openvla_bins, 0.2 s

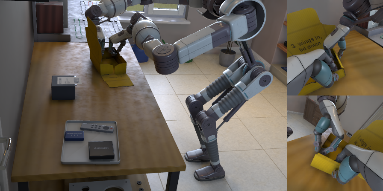R -269 -257 2161, -7 91 41, 28 41 -87, 3, tips 20 47 151, 30 68 153, 6 72 153. L -166 -264 2155, -13 71 69, 94 -15 32, 0, tips 23 -52 150, 30 -68 152, 6 -69 152. Base. Camera 1633, 9 -87 -48

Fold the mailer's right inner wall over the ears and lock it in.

128 128 128 127 135 132 0 128 128 128 128 128 128 128 128 128 128 128 124 127 135 131 0 128 128 128 128 128 128 128 128 128 128 128 128
